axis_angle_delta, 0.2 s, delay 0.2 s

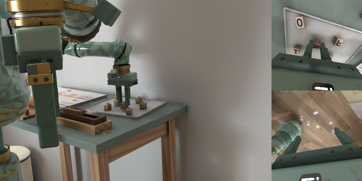R 247 -652 245, 0 0 -100, 0 -100 0, 110. L 475 191 37, 0 0 -100, -75 67 0, 24. Base. Camera 277 -1081 373, 19 96 -22, 98 -20 -6

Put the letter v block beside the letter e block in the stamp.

right position: 0.0 0.0 0.0
left position: -3.2 -2.9 6.2; rotation: -0.01 0.01 1.00 18.4; gripper: 0.0
base: 0.0 0.0 0.0
